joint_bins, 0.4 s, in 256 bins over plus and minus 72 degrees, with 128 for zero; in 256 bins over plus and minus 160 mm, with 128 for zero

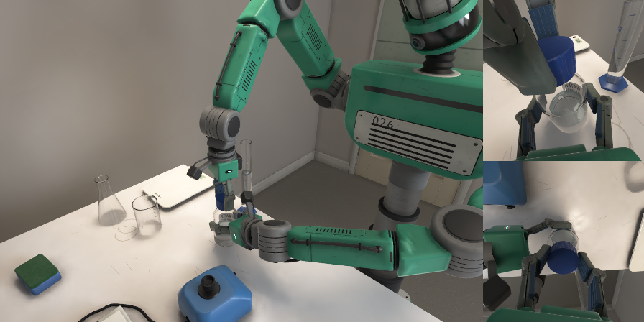R joints 142 6 6 105 -14 -38 -151, 504 -291 138, 1 -1 -100, -30 -96 1, 45. L joints 71 -11 88 50 -40 -36 -76, 502 -293 67, -14 -91 -39, -99 15 -1, 66. Torso joints 384. Base. Camera 905 195 611, -60 -63 -49, -71 70 -2

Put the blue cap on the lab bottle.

127 127 129 127 128 127 128 79 128 128 128 128 128 128 128 123 128 128 128 128
